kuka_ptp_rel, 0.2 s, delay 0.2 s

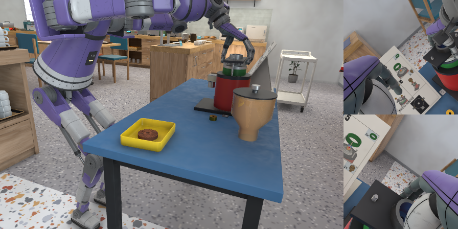R joints 132 -2 -93 58 -116 72 -117, 673 97 942, 4 -2 -100, 100 4 4, 82, tips 15 -1 125, 21 95 126, 4 96 125, -13 93 122. L joints 117 59 -45 104 75 -97 29, 541 276 1062, 0 0 -100, -99 16 0, 28, tips 16 -17 124, 15 -77 125, 6 -44 74, -10 -40 66. Torso joints 314. Base. Camera 844 -873 1057, -38 86 -34, 91 42 4

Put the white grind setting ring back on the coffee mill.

R: PTP_REL {A1 -0.08, A2 -0.09, A3 -0.04, A4 -0.14, A5 -0.04, A6 -0.07, A7 -0.02}
R: GRIP(67.4)
L: PTP_REL {A1 -0.01, A2 -0.01, A3 -0.01, A4 -0.05, A5 -0.01, A6 0.02, A7 -0.03}
L: GRIP(28.0)
